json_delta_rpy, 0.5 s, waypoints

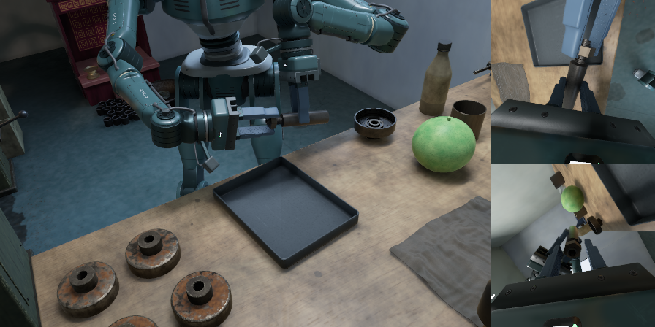R 520 184 993, -29 95 -13, -28 -21 -94, 44. L 497 247 992, 36 7 -93, -87 -33 -36, 27. Camera 1254 243 1445, -79 -13 -60, -10 99 -8

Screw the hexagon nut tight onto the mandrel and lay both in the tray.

{"right": {"position": {"x": -0.4, "y": 0.6, "z": 0.2}, "rotation": {"roll": 2.4, "pitch": -6.8, "yaw": 0.8}, "grip": 0.21}, "left": {"position": {"x": -0.6, "y": -0.3, "z": 2.1}, "rotation": {"roll": 0.0, "pitch": -0.2, "yaw": 0.0}, "grip": 0.00}}
